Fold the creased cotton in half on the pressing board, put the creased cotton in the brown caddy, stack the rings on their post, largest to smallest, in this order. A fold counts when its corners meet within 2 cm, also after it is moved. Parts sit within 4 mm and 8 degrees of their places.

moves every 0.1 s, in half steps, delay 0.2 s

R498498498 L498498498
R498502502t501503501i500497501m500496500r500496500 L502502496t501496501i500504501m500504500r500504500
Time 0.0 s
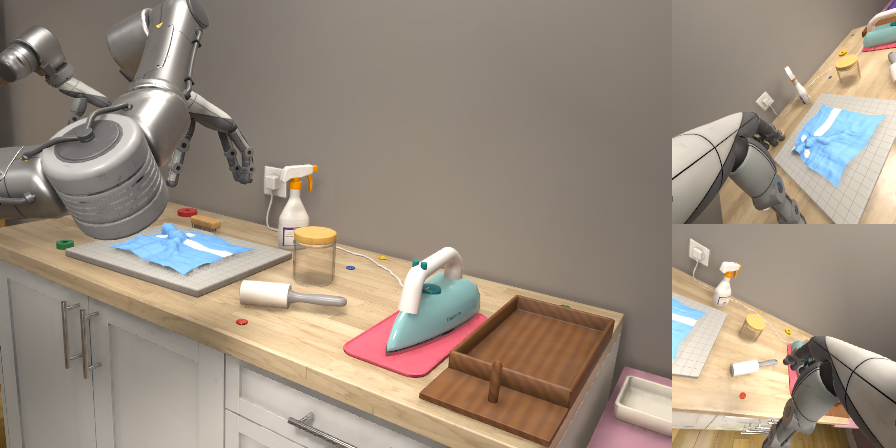C514 R445545496500600500583500556104t509490633i525612635m507613635r489613631e438528403 L358547600500600500417500444104t509510633i525388635m507387635r489387631e258533608

R494510510t501507501i500493501m500493500r500493500 L510510494t501493501i500507501m500507500r500507500
R492524524502500498500t502510500i500490500m500490500r500490500 L522522492502500498500t501491500i500509500m500510500r500510500
R488538538t502510500i500490499m500490500r500490500 L536536490t502490500i500510500m500510500r500510500
R484552554502498498500t502509500i500491499m500489500r500490500 L550548486t502490500i500510500m500511500r500510500
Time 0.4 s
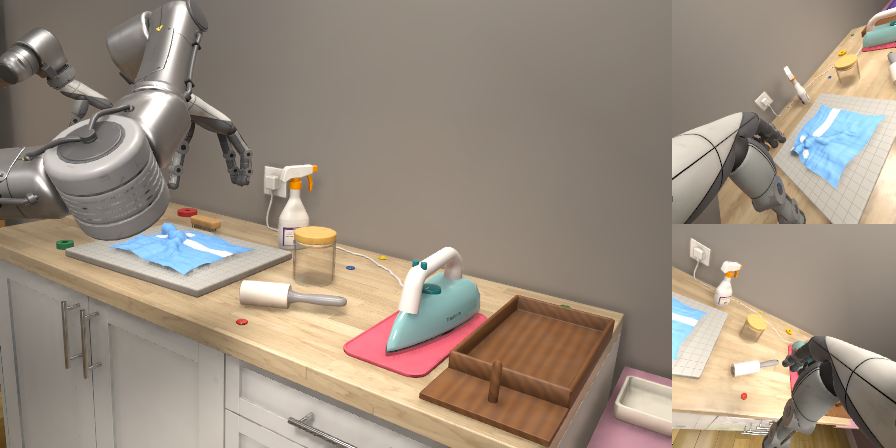C514 R445546497500600500583500556095t510495634i525606636m506607635r489607631e439529404 L360549600500600500417500444095t510504634i525394636m506393635r489392631e260534608

R480562564t501509500i500491500m500489500r500490500 L560558484500498498500t502490500i500510500m500511500r500510500
R478570570t502510500i500491500m500489500r500489500 L564564482t502490500i500510500m500511500r500511500
R478570570t502510500m500495500r500495500 L564566480t501491500i500509500m500505500r500505500
R478568570t501503500i500495500m500495500r500495500 L564564480t501497500i500503500m500505500r500505500
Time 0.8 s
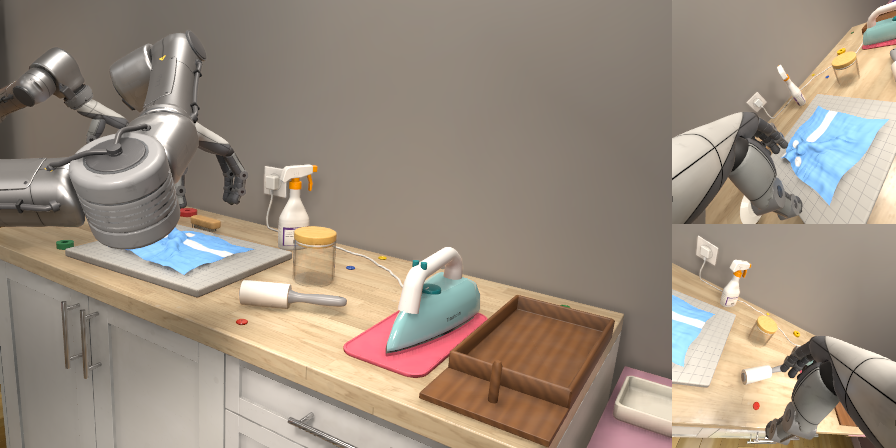C514 R442558510501600501583499556069t512508634i525594635m506593635r489594631e440534413 L371560597501600500417501443068t512491634i525407636m506407635r489406631e270542610

R478566570t501503500i500496500r500496500e492544570 L566564480t500497500i500503500r500504500
R478566572502498500500t500503500m500498500 L566564480502498498500t500495500i500503500
R478568572t501511499i500494500m500497499 L566566480t500499500i500502500r500501500
R480564564502498498500t500501500i500499500m500499500 L560560482500498500500t500498500i500502500m500502500
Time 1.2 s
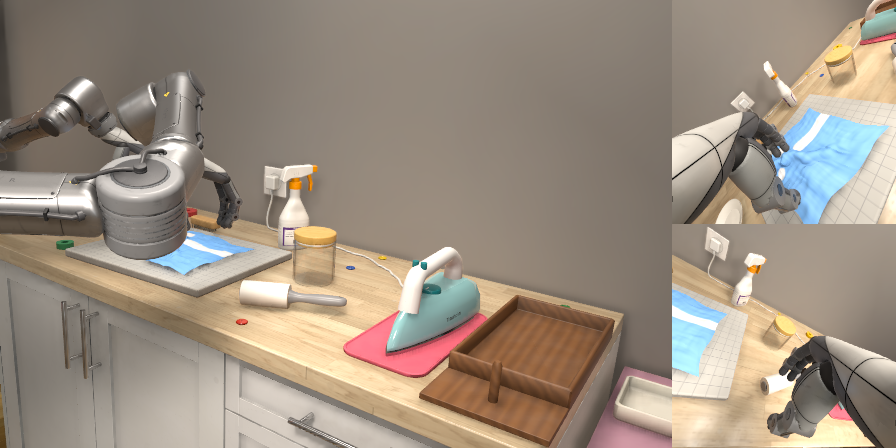C514 R438573526501600501583499556056t513514634i525587635m506587635r489587631e440542427 L386574593501600500418501443056t513485634i525414636m506413635r489413631e284553609

R482554556 L550550484t500501500i500499500m500501500
R486540540 L538536488
R490524526 L524524490
R494512512 L512512492
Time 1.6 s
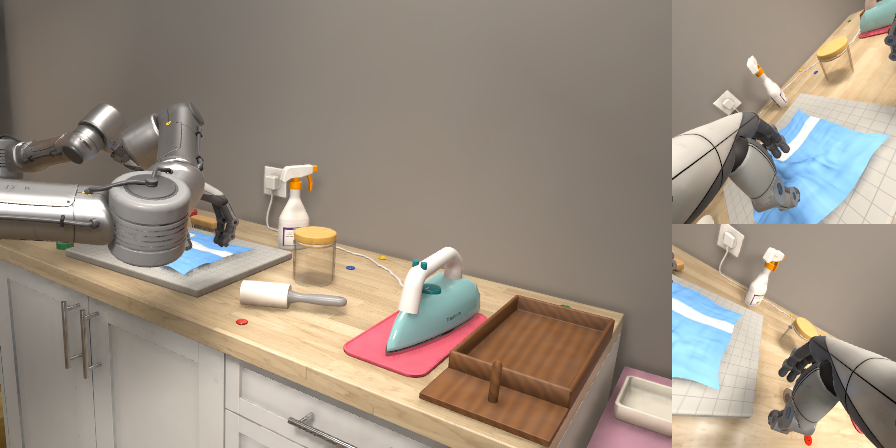C514 R434587541501600501582499558052t513517634i525585635m506586635r489586631e436550442 L399587590500600500418500442053t513483634i525415636m506415635r489413631e298563605

L504504496
R500500498500500500500
hold
hold
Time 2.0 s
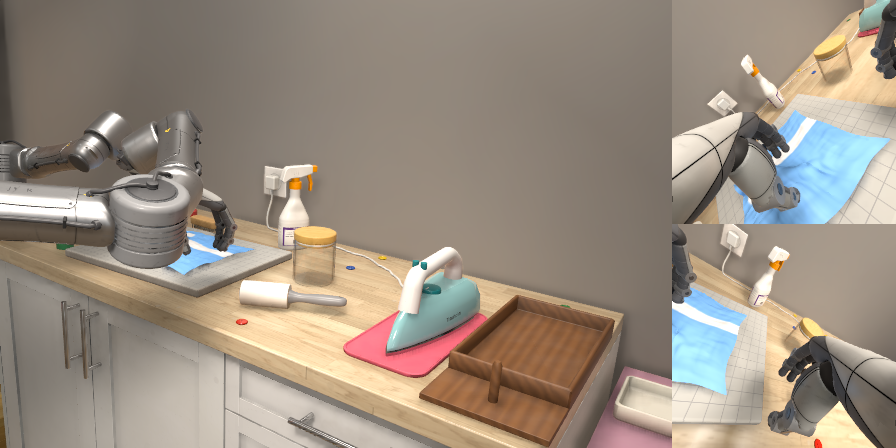C514 R433589543502600501582498558053t513516634i525585635m506586635r489586631e436551443 L401589589501600501418501442053t513484634i525414636m506415635r489413631e299565605

hold
R498496496 L498496498
R498494494 L498494496
hold
hold
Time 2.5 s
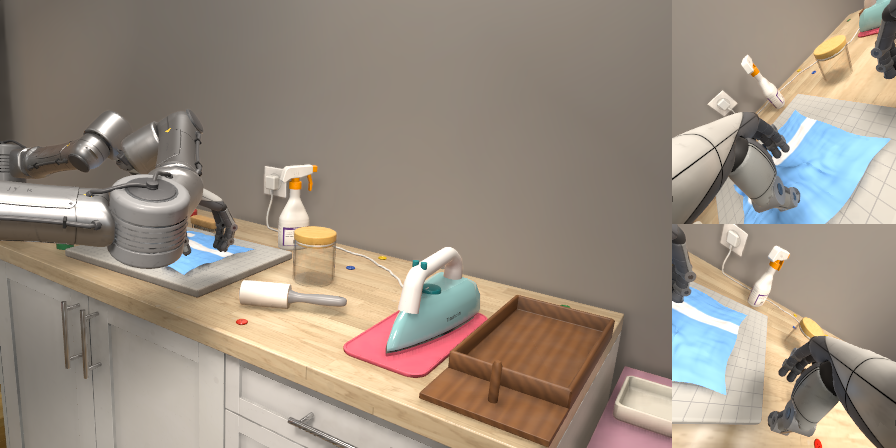C514 R433589543501600501582498558053t513516634i525585635m506586635r489586631e436551444 L401589589501600501418501442053t513484634i525414636m506415635r489413631e299565605

hold
B501499502
B505493511
B512483526
B521473543
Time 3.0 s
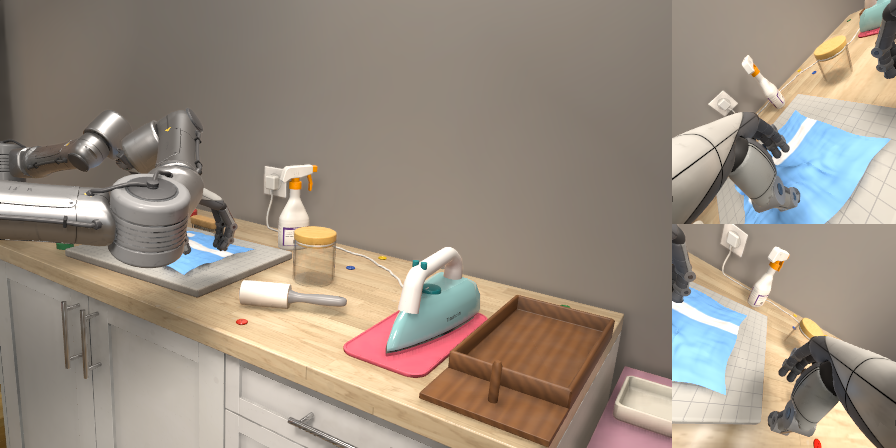C514 R433589544502600501581498559053t513516634i525585635m506586635r489586631e437550445 L400589590501600501419501441053t513484634i525414636m506415635r489413631e299565604

B528465556
B532460564
B533459567
B531461564
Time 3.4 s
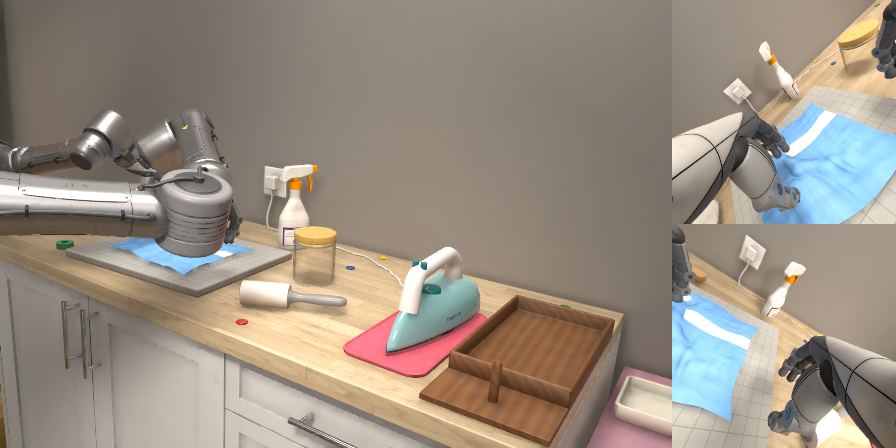C514 R435589557501600501573498569053t513516634i525585635m506586635r489586631e449550456 L396589598501600501427501431053t513484634i525414636m506415635r489413631e294565600

B527467555
B520475542
B512485526
hold
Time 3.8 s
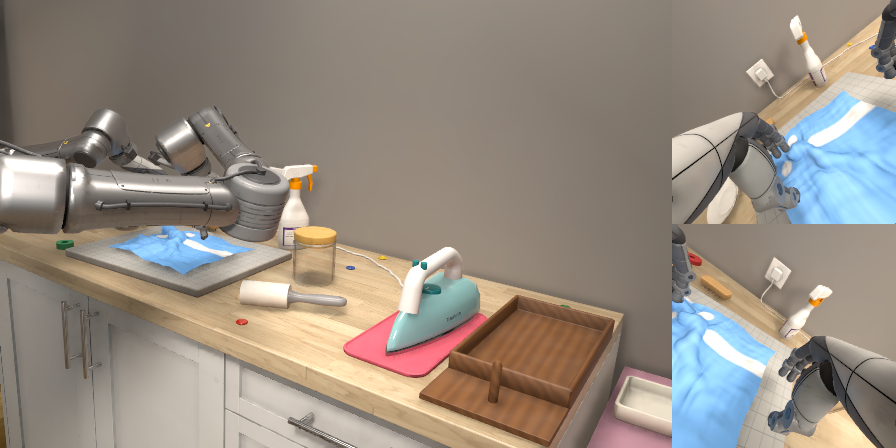C514 R434589576501600501559499581053t513516634i525585635m506586635r489586631e467550483 L387589609500600501442501419053t513484634i525414636m506415635r489413631e286565591

hold
hold
hold
hold
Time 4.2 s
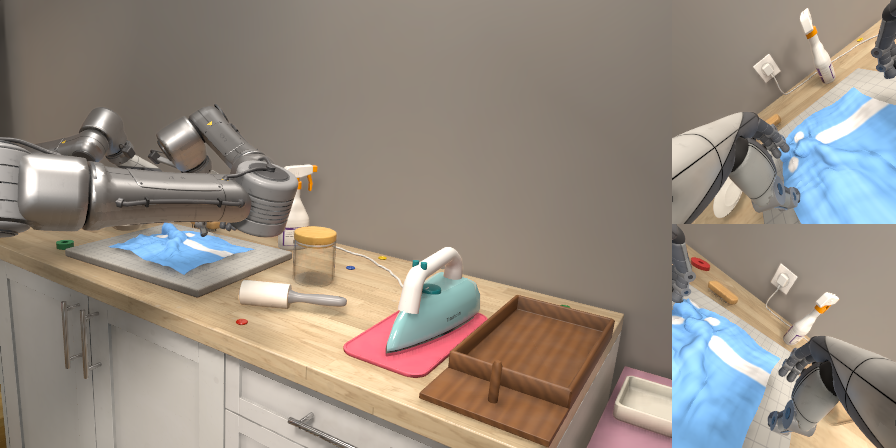C514 R432589578501600501557498582053t513516634i525585635m506586635r489586631e469550486 L385589610501600501443501418053t513484634i525414636m506415635r489413631e285565591

hold
hold
hold
hold
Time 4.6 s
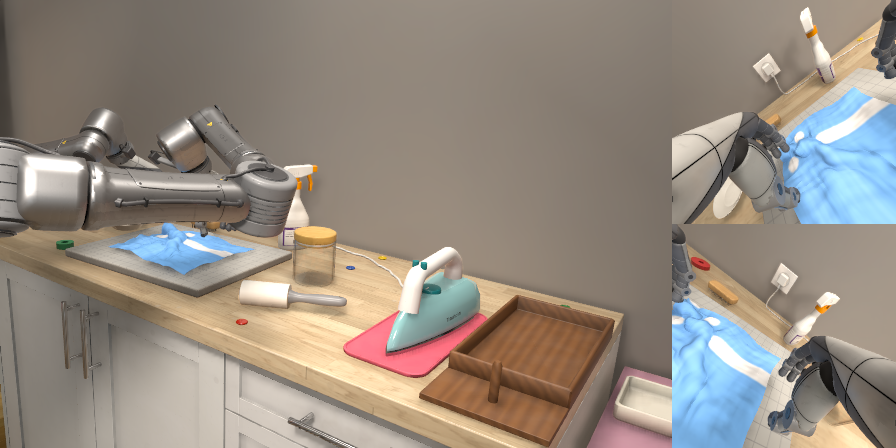C514 R433589578501600501557499582053t513516634i525585635m506586635r489586631e468550486 L386589610500600501443501418053t513484634i525414636m506415635r489413631e285565591

hold
R498504500t500497500i500503500m500502500r500502500 L504504504t500502500i500498500m500497500r500498500
R496510504 L508510512500498500500
R494520508i500502500r500502500 L514518526500496500500t500502500m500498500
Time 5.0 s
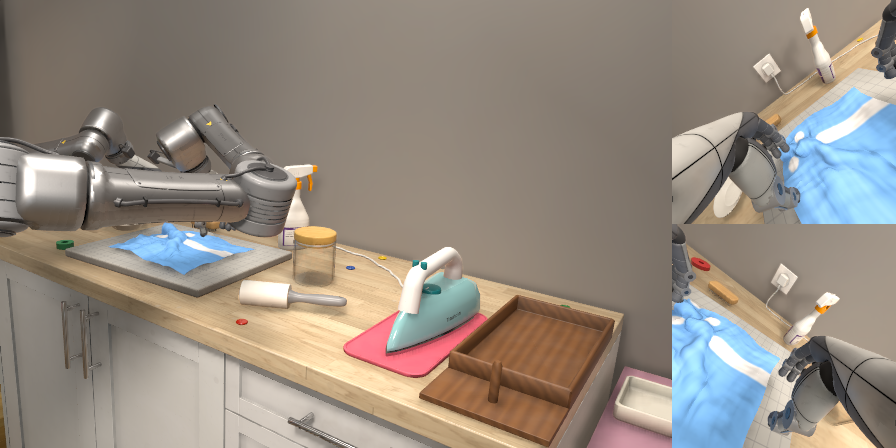C514 R432589578501600501557498582053t513516634i525585635m506586635r489586631e469550486 L386589610501600501443501418053t513484634i525414636m506415635r489413631e285565591

R492526514 L518526538502496500500
R488532516 L522530544502494498500
R486534516500498500500 L522534546502494498500
R490534514 L520534542502494500500
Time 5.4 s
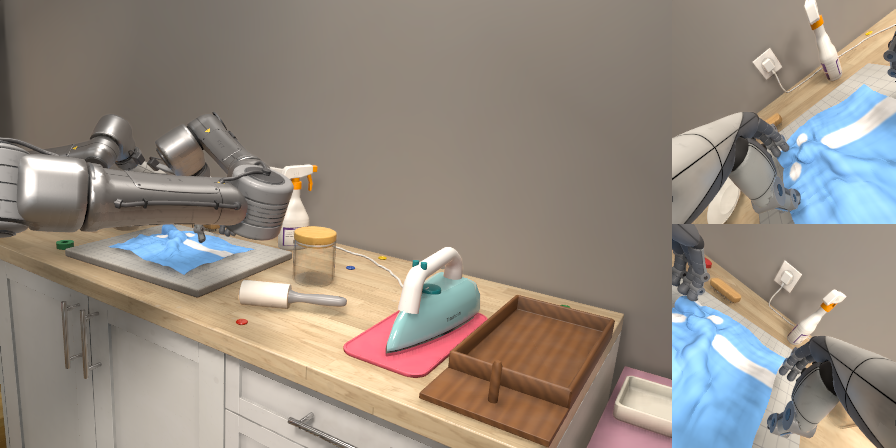C514 R431595581501600501557499582058t513514634i525588635m506588635r489588631e466553488 L390595618501600501446501416057t513486634i525412636m506412635r489412631e289567590

R490532512 L518532534
R494530506 L514528522502498498500
R496526502 L506524512502498498500
R498522500 L502522502
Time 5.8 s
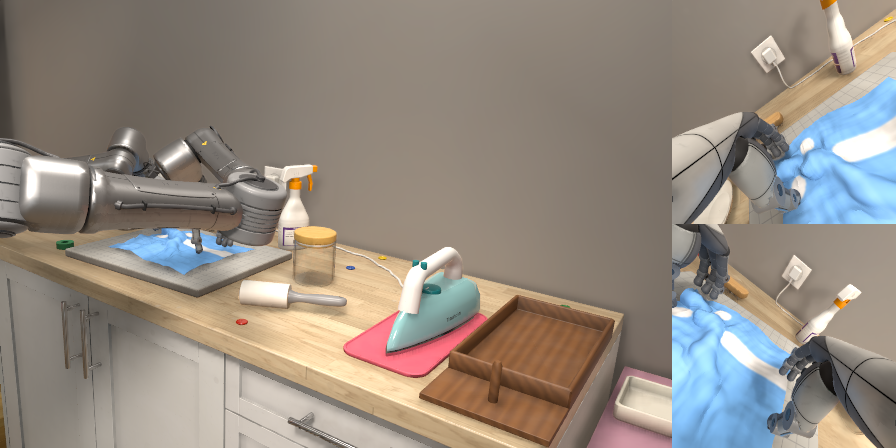C514 R429602584501600501556499583058t513514634i525588635m506588635r489588631e464556490 L394602626500600501448501415057t513486634i525412636m506412635r489412631e293570590

R498520498 L500520498
R500514496 L500516498
R500508498 L500508498
R502504498 L500502496
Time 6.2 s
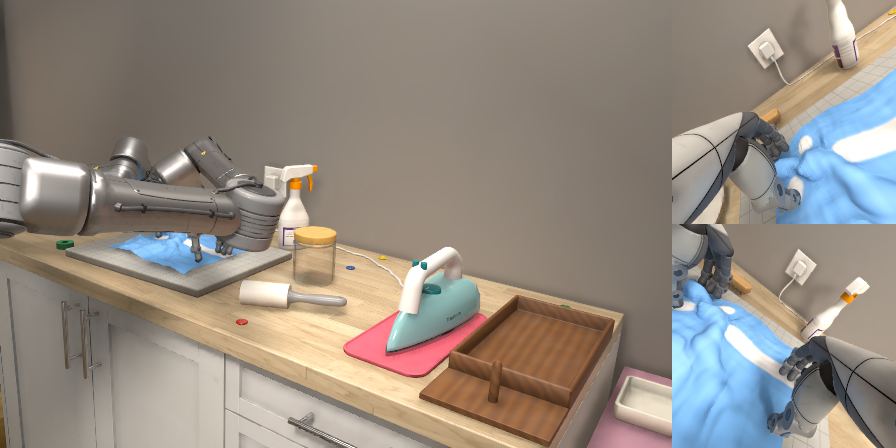C514 R428607585501600501556499583058t513514634i525588635m506588635r489588631e463559490 L394607627501600501449502414057t513486634i525412636m506412635r489412631e294573589

Re496514500
hold
Lt500501500
Rt500501500 Lt500503500i500499500m500499500r500499500
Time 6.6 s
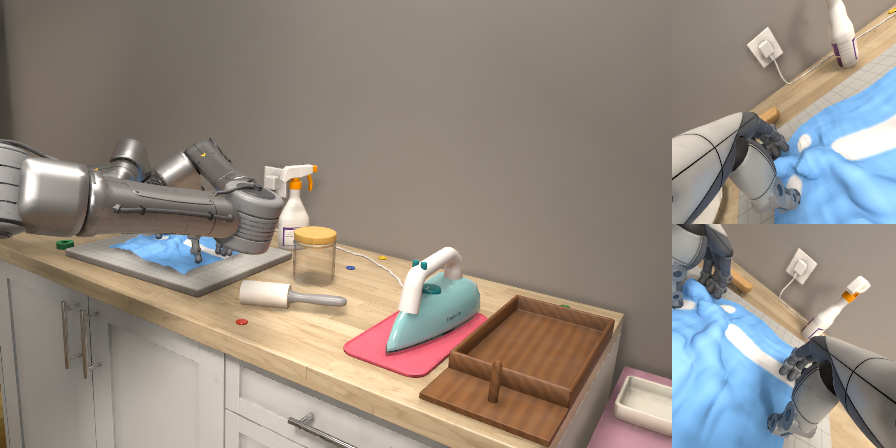C514 R428607585501600501556499583058t513514634i525588635m506588635r489588631e463560490 L394607627501600501449502414057t513485634i525412636m506412635r489412631e294573589

Lt499507500i500495500m500495500r500495500
Rm500501500 Lt498511500i500492500m500492500r500492500
Lt497516499i500490499m500490500r500490500
L500502498t497520499i500489500m500490500r500490500
Lt497520498i500489500m500489500r500490500
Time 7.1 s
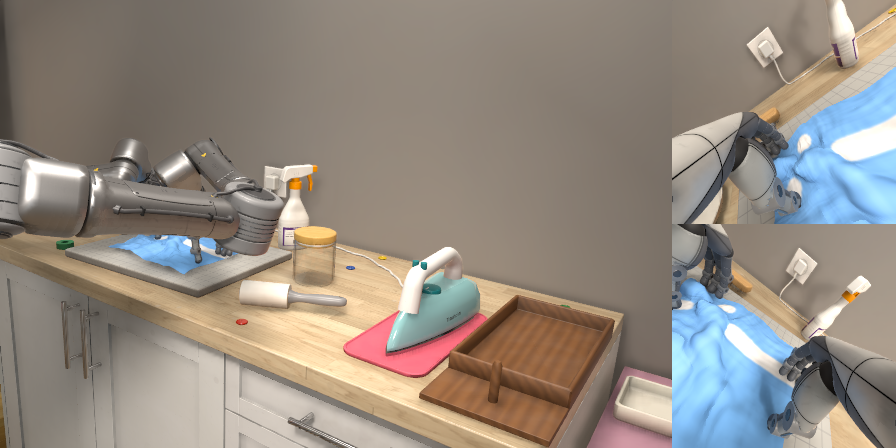C514 R428607585501600501556499583058t512513634i525588635m506588635r489588631e463560490 L394607627501600501449502414068t512491634i525406636m506406635r489405631e294573589

Lt498517497i500491500m500487500r500491500
Lt499510497m500488500
L500500500t500498501m500491500
Rt500501501m500501501 Lt501492502m500494499
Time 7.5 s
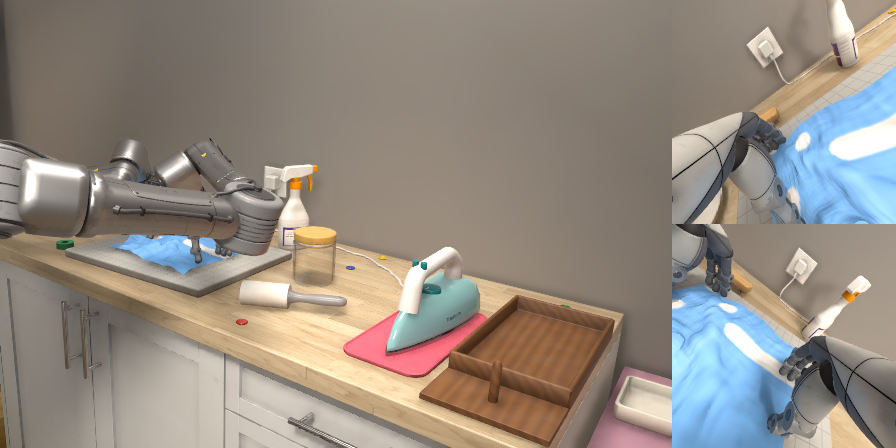C514 R428607585501600501556499583058t513514634i525588635m506588635r489588631e463560490 L394607627501600502449502414104t508515631i525392636m507394635r489392632e294574588

Lt501491503m500497500r500501500
L502498500t501490503i500503501m500503501r500504500
Rt500501500 L502498502t500487503i500505501m500506501r500505500
L502500502t500486503i500506501m500506500
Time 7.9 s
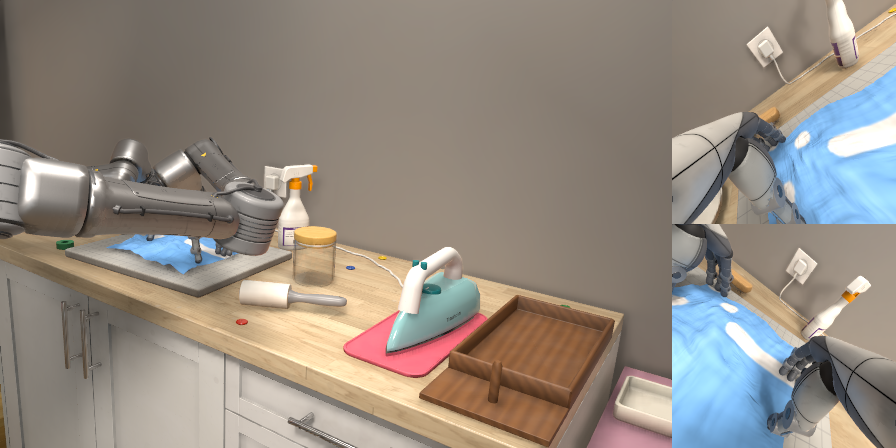C514 R428607585501600501556499583058t513514634i525588635m506588636r489588631e463560490 L394607627501600502449502414104t509510633i525392636m507387635r489392631e294574588

Lt500487502i500505501m500504500
Rm500501500 L502502500t500490501
Lt500493501i499500500r500501500
L504500500t499506498i500493498m500498499r500495500
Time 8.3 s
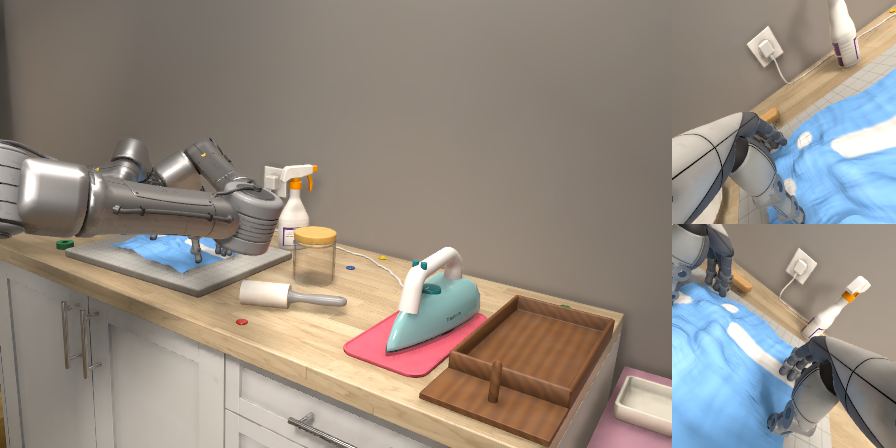C514 R428607585501600501556499583058t513514634i525588635m506588636r489588631e463560490 L394607628501600501449501414089t510502635i525398637m507394636r489396631e294573589

L502494500t499507498
L502480500t499507498m500498500
L498466498t500502500
Rt500502499 L492462490500502500500e494476508
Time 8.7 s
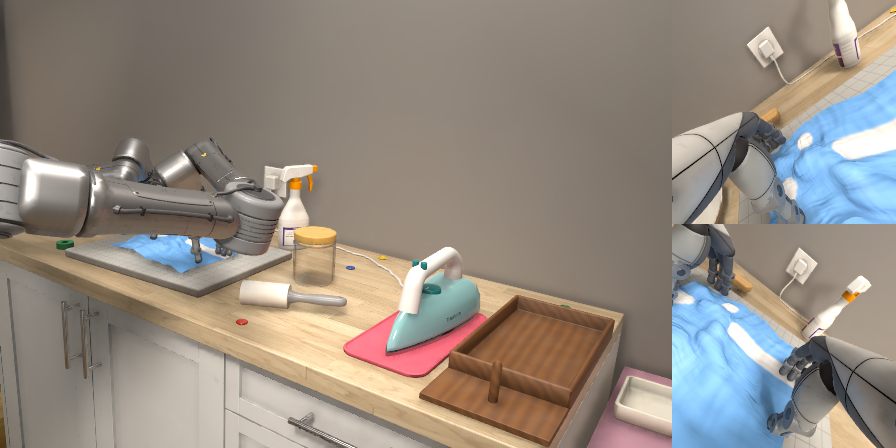C514 R428607585501600501556499583058t512513634i525588635m506587635r489588631e463560490 L395606628501600501449501414097t509506634i525393635m507392635r489392632e295573589

Rm500502500 L482462482500504500500
L472466472500506500500t500499500
L466472468500508500500
L472480472498506502500
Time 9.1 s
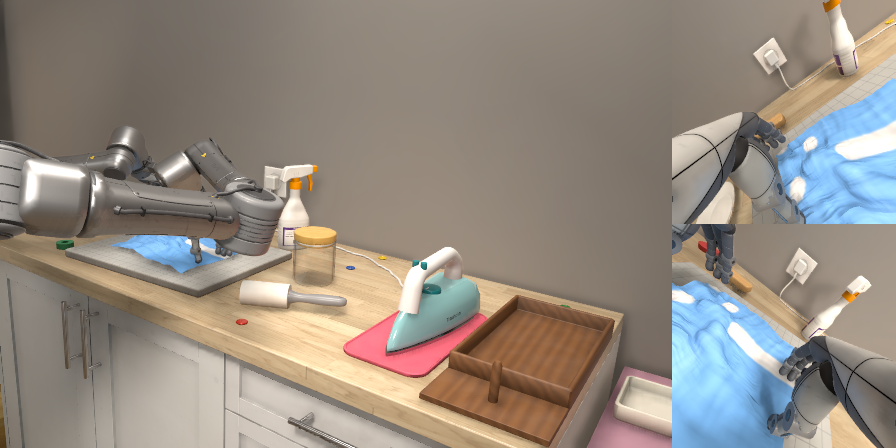C514 R428607585501600501556499583058t513513633i525588635m506588635r489588631e463560490 L392599626501600502447502415099t509507634i525392635m507392635r489391632e292569590

L482488480498504502500
L492494490
Rt500502501
hold
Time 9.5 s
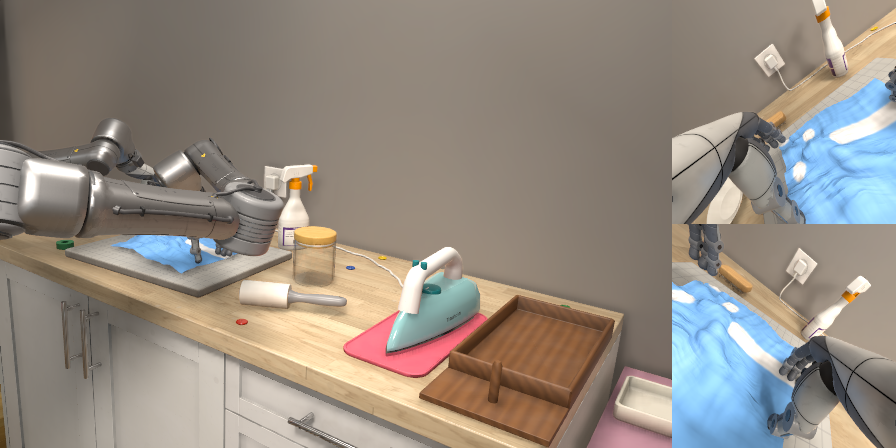C514 R428607585501600501556499583058t513514633i525588635m506588635r489588631e463560490 L386595621501600501444501417098t509506634i525392635m507392635r489391632e285567590

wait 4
Rm501500501
hold
hold
Rt500503500 L500502496t501496500i500505500m500503500r500503500
L498504496t501493500i500508500m500507500r500506500
L496508496t502491500i500510500m500509500r500509500
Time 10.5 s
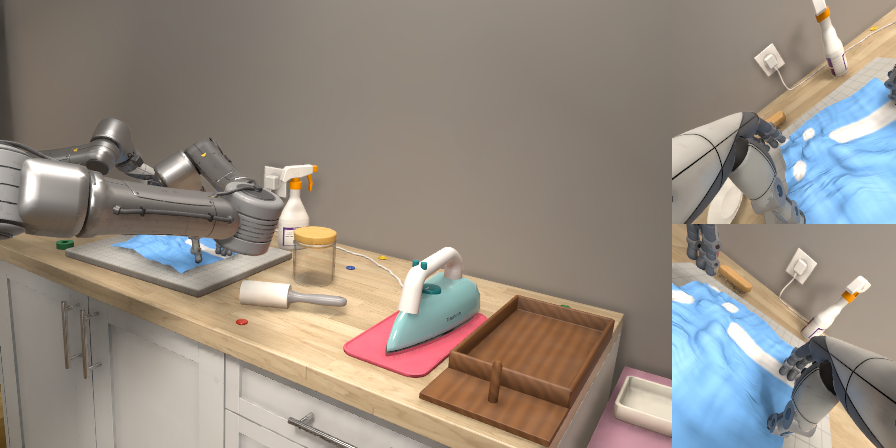C514 R428607585501600501557499582058t512514634i525588635m507588636r489588631e463560490 L386595621501600501444501417098t509506634i525392635m507392635r489391631e285567590

L494510494t502490500i500510500m500510500r500510500
Rm499500500 L492512494t502490500i500510500m500510500r500511500
L492514494t501495500i500506500m500511500r500511500
L492516494t501495500i500505500m500505500r500505500
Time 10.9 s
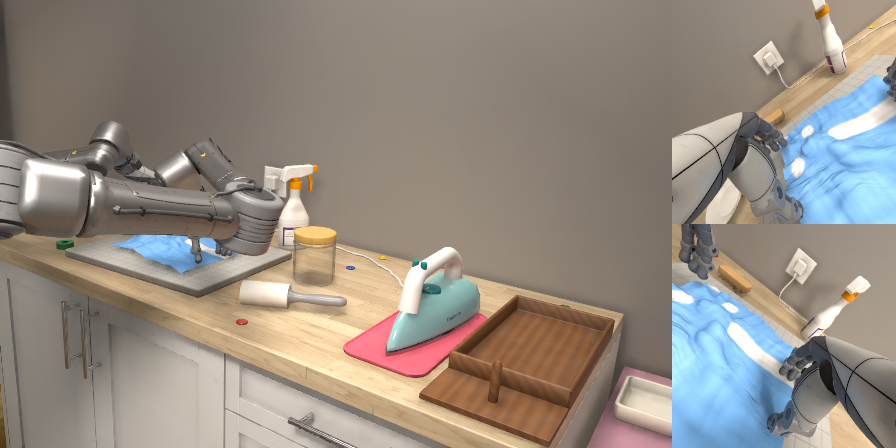C514 R428607585501600501557499582058t512514634i525588635m507588636r489588631e463560490 L386597621500600501444501417077t511496634i525404635m507402635r489401631e284568590

L492514494t501496500m500504500r500503500
L494514494t500498500i500501500m500501500
Rt501503499 L494518494t500493500i500505500m500504499
L498520496t500498500i500501500m500501500
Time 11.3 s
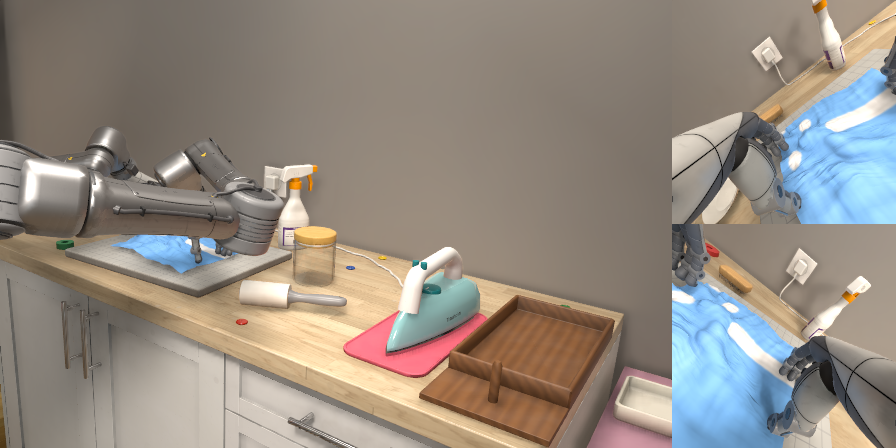C514 R428607585501600501556499583058t512514634i525588635m506588636r489588631e463560490 L384601620501600501444501417061t512489634i525411635m507411636r489410631e282570589

Rm500499499 L500518498
L502518498
L500516496m500499500
L500512498
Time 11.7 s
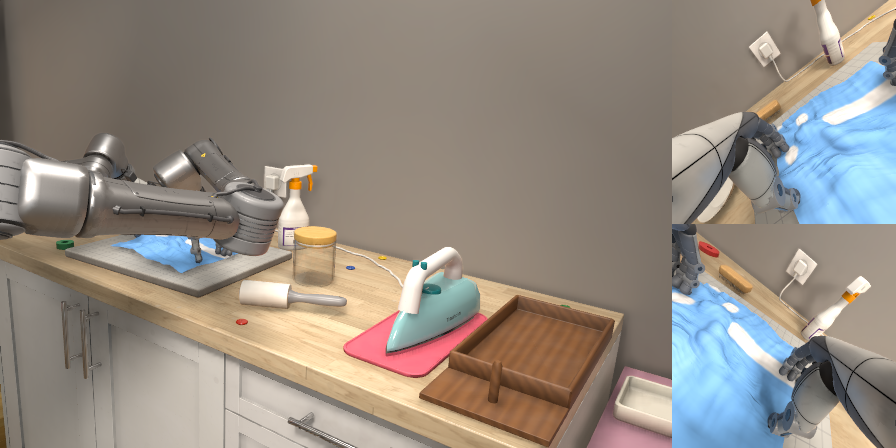C514 R428607585501600501556499583057t513515633i525588635m506588635r489588631e463560490 L383605620501600501444501417056t513485634i525413635m507413635r489411631e281572588

Rt500501501m500500501 L500506498
L500504498
hold
hold
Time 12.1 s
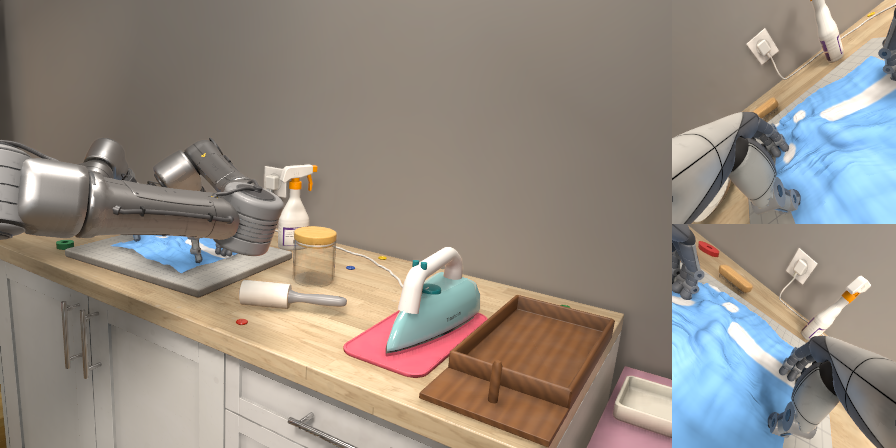C514 R428607585501600501556499583057t513515633i525588635m506588635r489588631e463560490 L383607619501600501444501417057t513486634i525413635m507412635r489411631e281573587

R502504500t501504500i500497500m500497500r500496500 L502504500t501496500i500503500m500503500r500504500
R504504502i500495500m500495500r500495500 L504504502t501495500i500505500m500505500r500505500
R506504504i500495500m500495500r500495500 L504504504i500505500m500505500r500505500
R506504504i500495500m500495500r500495500 L504504504i500505500m500505500r500505500
R506504504i500495500m500495500r500495500 L504504504i500505500m500505500r500505500
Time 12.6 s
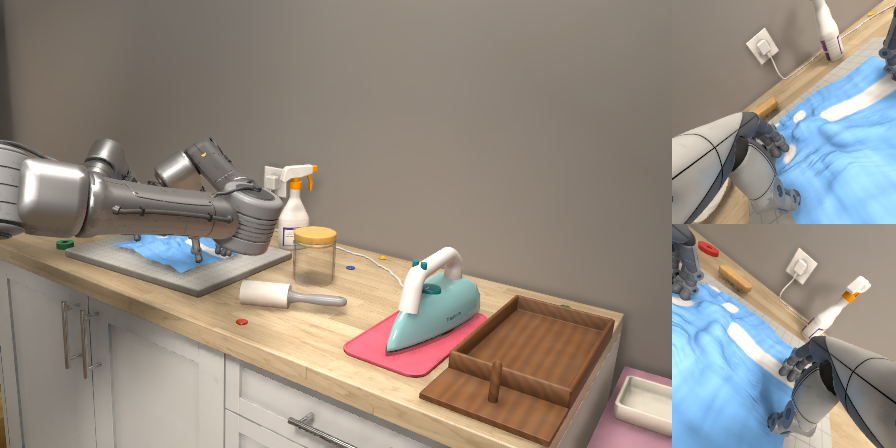C514 R428607585501600501557499582054t513515634i525585635m506586635r489585631e463560490 L383607620500600501444501417055t513486634i525415635m507414635r489414632e281573587

R506504504t500501500i500495500m500495500r500495500 L504504504t501495500i500505500m500505500r500505500
R506504504i500495500m500495500r500495500 L504504504i500505500m500505500r500505500
R506504504t500501500i500495500m500495500r500495500 L504504504t501495500i500505500m500505500r500506500
R506504504i500495500m500495500r500495500 L504504504t501494500i500505500m500505500r500505500
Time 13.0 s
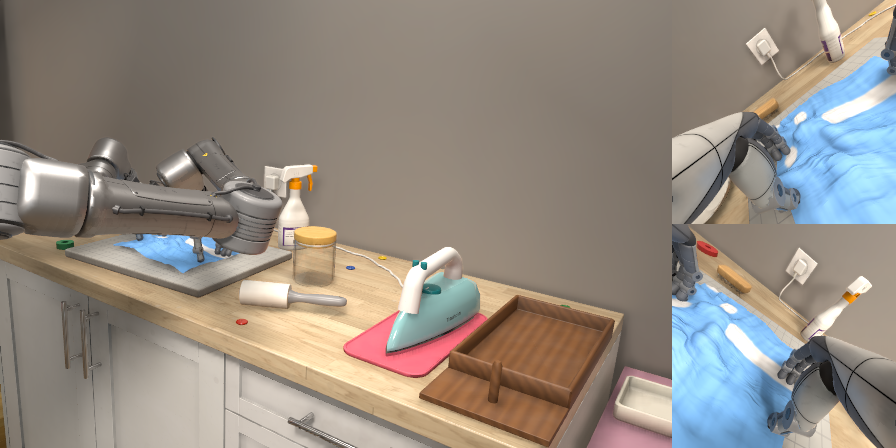C514 R429607586501600501556499583049t513514634i525579635m506580635r489579631e462560491 L384607621500600501444501417048t513485634i525420635m507421635r489421632e282573588

R506504502i500495500m500495500r500495500 L504504504i500505500m500505500r500506500
R506504502i500495500m500495500r500495500 L504504504t501494500i500505500m500505500r500506500
R506504504i500495500m500495500r500495500 L504504504t501494500i500505500m500505500r500506500
R506504504500500500500i500495500m500495500r500495500 L504504504t501494500i500505500m500505500r500506500
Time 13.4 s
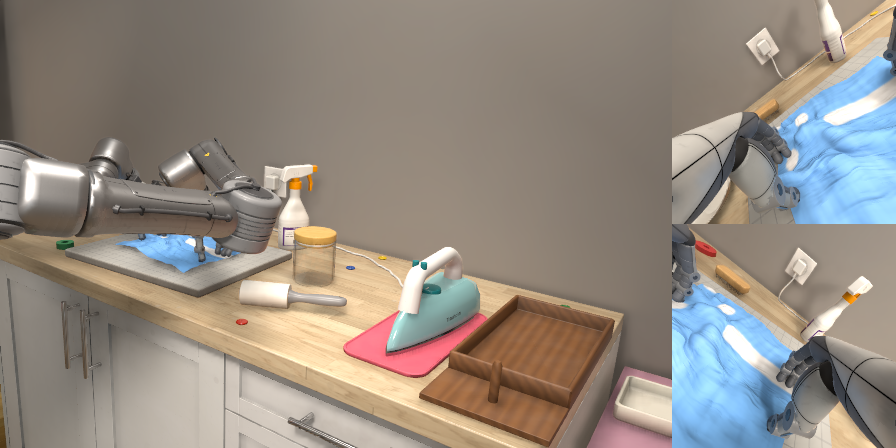C514 R430607588501600501556499583045t512512634i525573636m506574635r489572631e462560491 L385607622500600501444501417040t513483634i525426635m507427635r489429632e283573588

R506504504i500495500m500495500r500495500 L504506504t501493500i500506500m500505500r500506500
R504504502i500495500m500495500r500495500 L504506504t501493500i500506500m500505500r500506500
R504504502i500495500m500495500r500495500 L504506504t501497500i500506500m500505500r500506500
R504504504i500494500m500495500r500495500 L504506504i500507500m500505500r500506500
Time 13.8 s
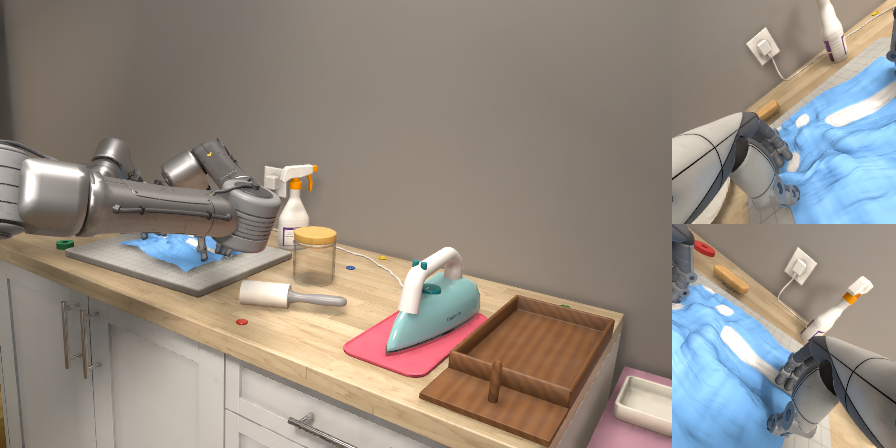C514 R431607589501600501556499583039t512513634i525568635m506568635r489566631e462560492 L386607623501600501444501417033t513481634i525431636m506433635r489435632e284573588

R504504504i500494500m500494500r500495500 L504506504i500507500m500505500r500506500
R504504502i500494500m500495500r500495500 L504506504i500507500m500505500r500506500
R504504502t500501500i500494500m500495500r500494500 L504506502i500507499m500505500r500506499
R504504502i500494500m500494500r500494500 L504506502i500507499m500505500
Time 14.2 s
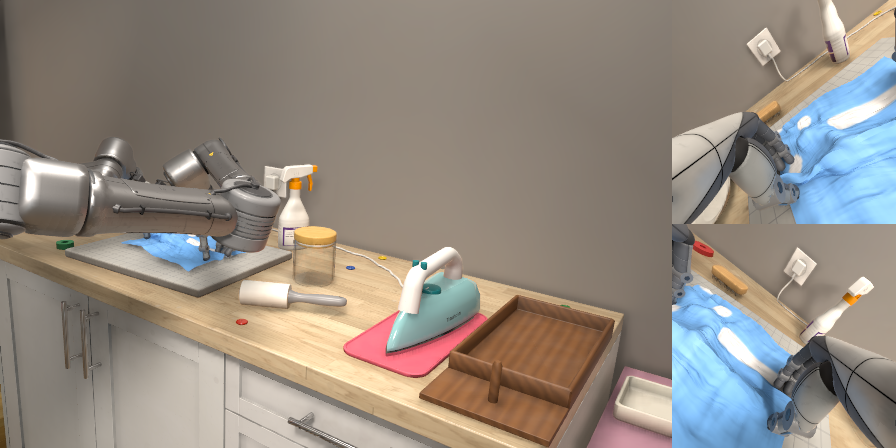C514 R432607590501600501557499582032t513514634i525561636m506562636r489560632e461559492 L386607625501600501444501417025t514480634i525438636m506439635r489443632e285573588

R504504502i500494499m500495500r500495500 L504506502i500507499m500505500
R502504502i500495499m500494500 L504506502t501492499i500503499m500501499
R504504504t502514499i499496499m500498499 L504506504t502479497i498506498m500503498
R504504504t503528496i497491496m500496497 L504504504t504467493i497510496m499506497
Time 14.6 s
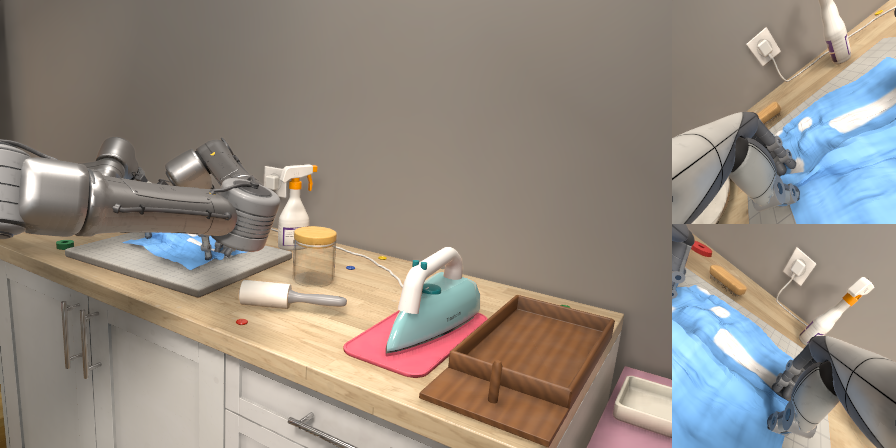C514 R433607591501600501557499582024t512513634i525553635m506555636r489552632e461559493 L387607626500600501444501417019t513482635i525448635m507446636r489449631e286573588

R504504504t504538491i496485493m499493496 L504504504t504463489i496515493m499509496
Rt504535490i496486493m499492496 L504502504t502474491i496514493m499508497
Rt502527491m500492498 Lt502474490m500509496
Rt503527490m500493497 Lt503473490
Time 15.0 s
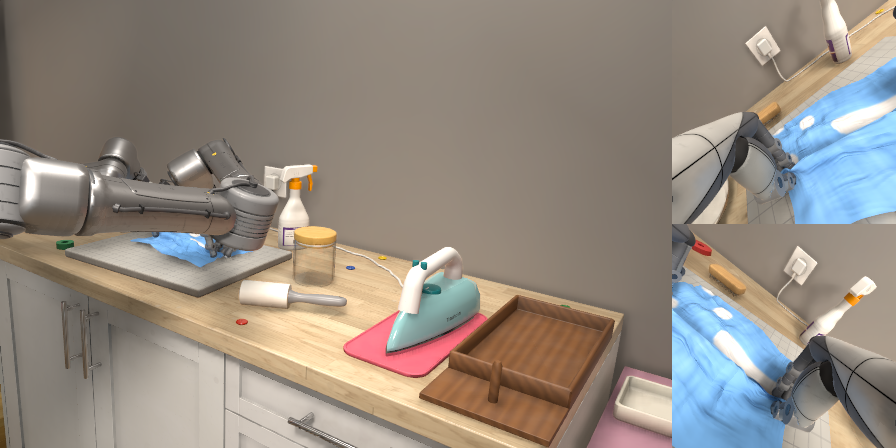C514 R433607592501600500556499583001t515531633i523546633m506550633r489551632e461559493 L388607626500600501444501417000t516465633i524451634m506449634r489449631e287573588

Rt503529490 Lt503473490
R500496496t503529490 L498496496t503472489
R498490494t503529490 L498490494t503472489
R496480492t503529489 L496480490t503472489
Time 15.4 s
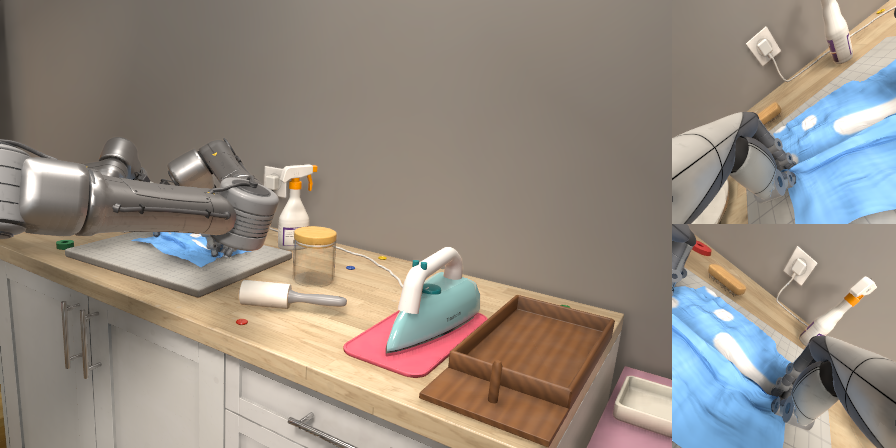C514 R433607592501600501556499583000t516532633i524547633m505548634r489551632e461559493 L388607627500600501444501417000t516464633i525452634m508449634r489449631e287573588

R492470488t503529489 L494470486t503473489e498480506
R492466486t503529489 L494464484t503473489
R492468486t503529489 L496466486t503473489
R494476490t503529489 L496476490t503473489
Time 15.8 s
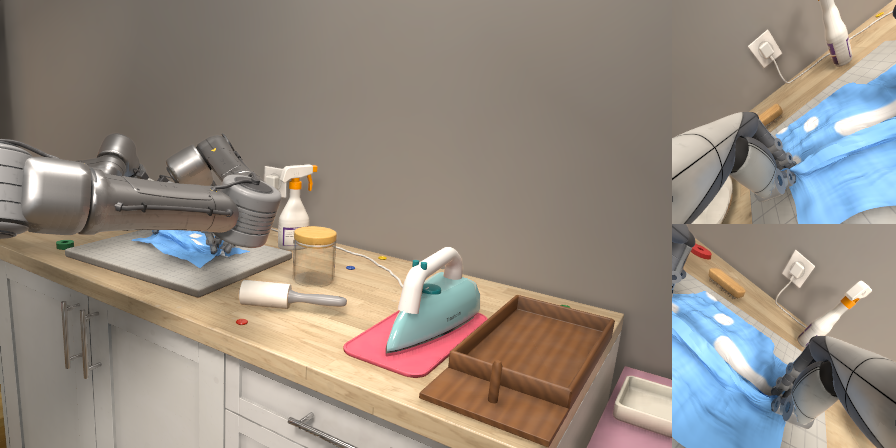C514 R433604591501600501557499582000t516533633i524547633m504549634r489551632e461557493 L387604626500600501444501417000t516463633i525451634m508449635r489449631e286571589

R498482494t503529489 L498484492t503473489
R498490496t503529489 Lt503473489
Rt503529489 L500494496t503473489
Rt503529489 Lt503473489
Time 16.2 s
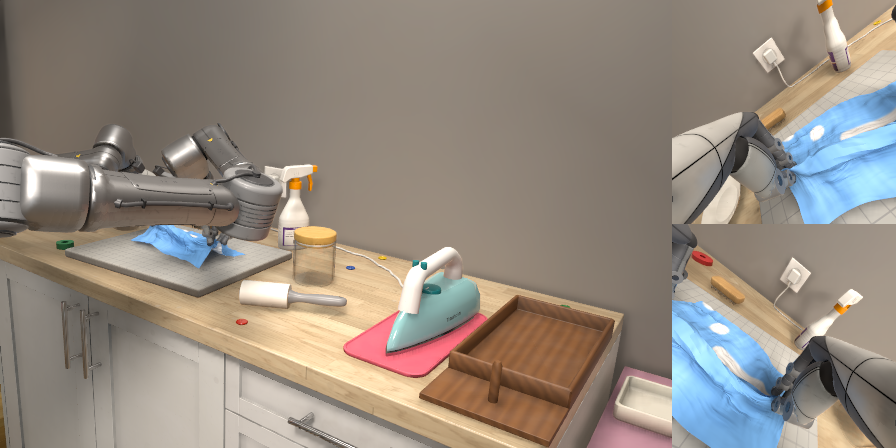C514 R431599590501600501557499582000t516533633i524548633m504549634r489551632e462554493 L386599624501600501444501417000t516463633i525451634m508449635r489449631e285568590

Rt503529489 Lt503473489
Rt503529489 Lt503473489
Rt503529489 Lt503473489
Rt503529489 Lt503473489
Rt503529489 Lt503473489
Rt503529489 Lt503473489
R500494494t503529489 L498494494t503473489
R496488490t503529489 L496488490500502500500t503473489
R490478482500502500500t503529489 L490478484t503473489
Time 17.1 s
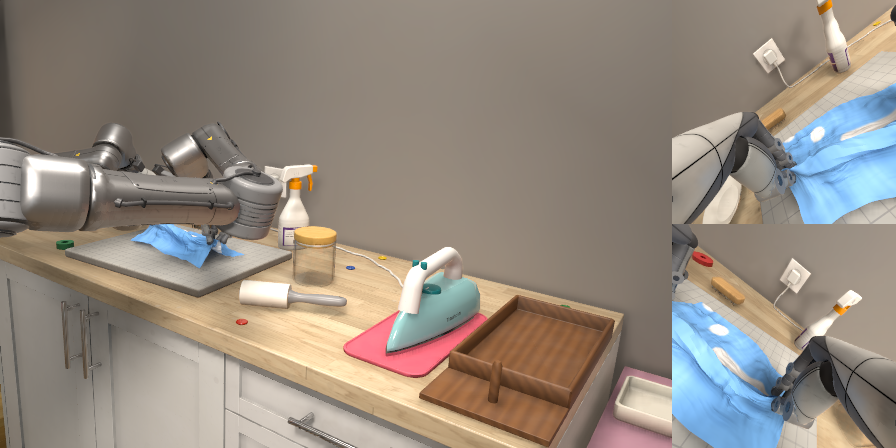C514 R431598590501600501556499583000t516533633i524548633m504549634r489551632e462554493 L386599624501600501444501417000t516463633i525451634m508449635r489449631e285568590

R486468474500504500500t503529489 L484466476500504500500t503473489
R480456468502506500500t503529489e502488500 L478456470500504500500t503473489
R476448464502506500500t503529489e502486500 L476448466502506500500t503473489
R476444464500504500500t503529489 L476442464t503473489
